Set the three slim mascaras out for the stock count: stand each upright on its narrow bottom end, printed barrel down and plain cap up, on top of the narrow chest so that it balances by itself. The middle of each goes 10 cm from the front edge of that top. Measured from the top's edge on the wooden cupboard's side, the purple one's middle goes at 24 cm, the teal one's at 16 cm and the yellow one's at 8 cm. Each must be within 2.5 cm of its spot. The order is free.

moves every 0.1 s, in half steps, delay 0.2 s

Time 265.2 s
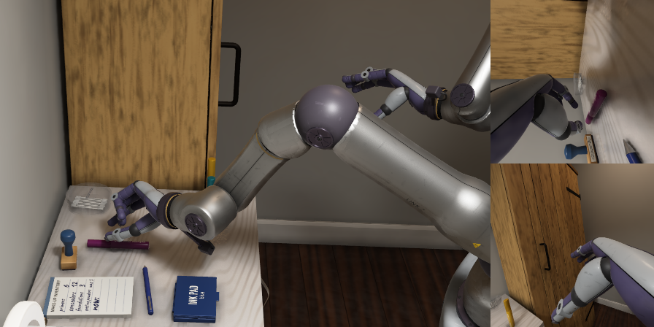C528 R572654605417554512483455588106t516488636i528615637m506616638r482616634 L454701549419559500515520403009t516471637i524427639m506464599r489469588

L488532498
L496526499
L498520499
hold
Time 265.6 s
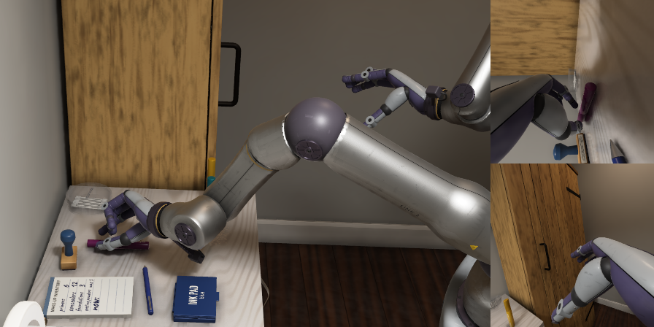C528 R572654605417554512483455588106t516488636i528615637m505616638r482616634 L449707549419559499516520403009t516471637i524427639m506464599r489469588

hold
Lt504501501i500501500
hold
Lt504498501i500504500
Lt503495500i500507499
hold
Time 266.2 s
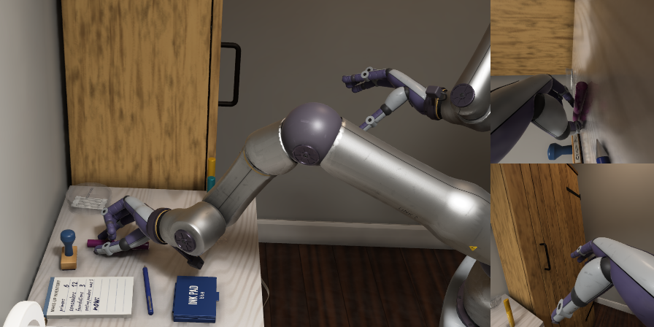C528 R572654605417554512483455588106t516488636i528615637m506616638r482616634 L449709548419559499516520403008t514470637i524427639m505464599r489469588

Lt502494500i499506500
L502504501t502495500
Lt502495500i499505500
Lt502494500i500507500
